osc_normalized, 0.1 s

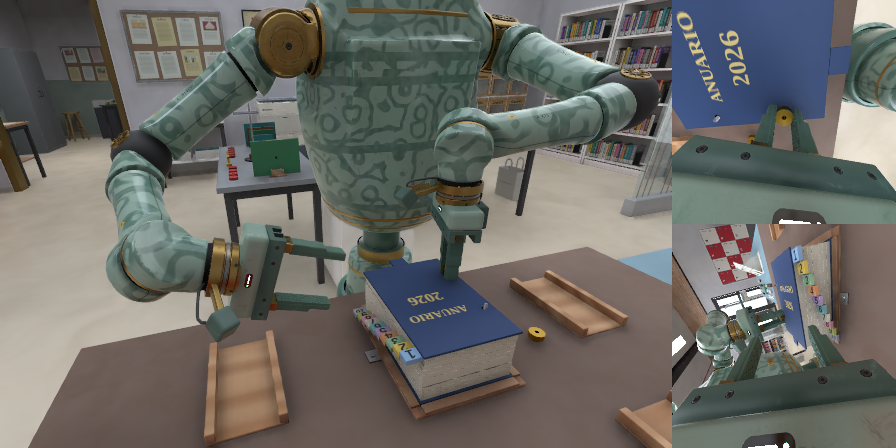R 347 -275 155, 8 95 -31, -2 -31 -95, 65. L 325 -52 105, 0 0 -100, -92 40 0, 22. Base. Camera 713 -401 403, -86 33 -40, 37 93 -3

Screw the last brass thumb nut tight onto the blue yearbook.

[0.000, 0.000, 0.000, 0.000, 0.000, 0.000, -0.18, -0.002, 0.005, -0.001, -0.013, -0.005, 0.309, 0.32, 0.000, 0.000, 0.000]
